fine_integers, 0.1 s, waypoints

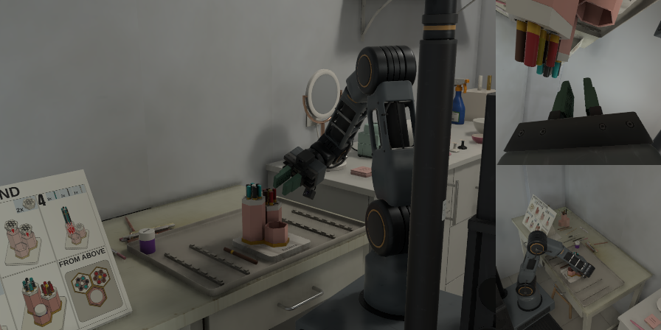R 382 -30 170, 15 93 -34, -90 -1 -43, 20. Base. Camera -386 956 537, 65 -72 -25, -75 -66 -2
38232,-3007,16995,-15931,11580,6180,1984,0,0,0

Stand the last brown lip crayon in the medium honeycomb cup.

37604,-876,17016,-17742,10942,5746,1984,-15,0,1
